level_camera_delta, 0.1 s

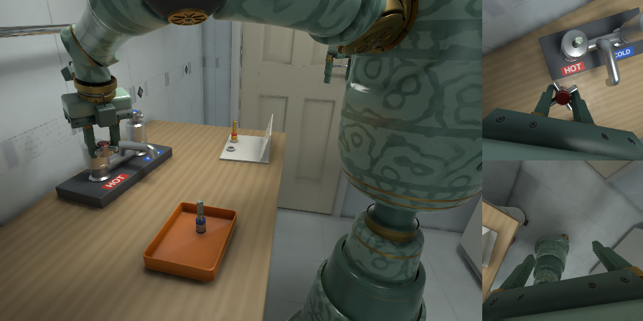R 361 206 1094, 0 100 0, 81 0 58, 110. L -276 264 556, -14 98 15, 75 0 66, 34. Base. Camera 409, 2 45 89, 100 -3 0

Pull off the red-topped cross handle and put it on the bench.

R500500500500500500500 L526527467500484500491 B500500500
